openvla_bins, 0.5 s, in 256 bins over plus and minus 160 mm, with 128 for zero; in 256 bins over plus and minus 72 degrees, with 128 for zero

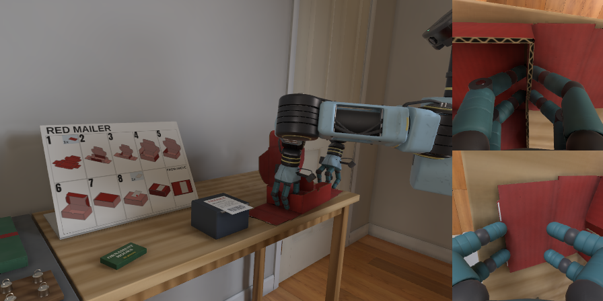R 405 151 1235, -27 96 -10, -62 -25 -74, 41, tips 19 -29 113, 19 28 112, -19 27 112, -19 -29 113. L 190 175 1004, -10 97 23, -67 10 -73, 0, tips 18 7 130, 19 -7 130, -19 -8 131, -19 7 131. Base. Camera 361, 4 -98 -18

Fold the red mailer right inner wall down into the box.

124 110 120 128 128 128 62 128 131 128 128 122 125 128 122 126 128 133 127 128 128 128 128 128 128 0 128 128 128 128 128 128 128 128 128 128 128 128 128 128 128
